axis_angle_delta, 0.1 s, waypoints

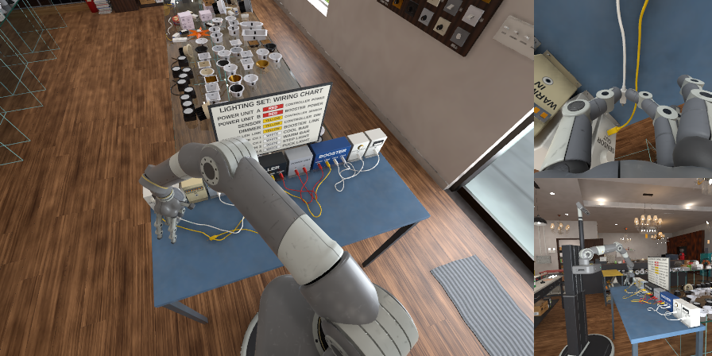R 440 576 55, 1 4 -100, -98 21 0, 5, tips 0 -14 175, 30 97 175, 0 14 177, -30 99 175. Base. Head 5 54. Camera 13 164 970, 58 5 -81, 9 -100 0

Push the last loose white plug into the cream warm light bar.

position: 1.4 -2.7 1.1; rotation: 0.19 0.51 -0.84 20.6; gripper: 0.0; thumb: 0.0 2.2 -1.1; index: 0.0 -0.3 0.1; middle: 0.0 -3.3 -1.8; ring: 0.0 0.0 0.0
base: 0.0 0.0 0.0
head: 0.4 0.0
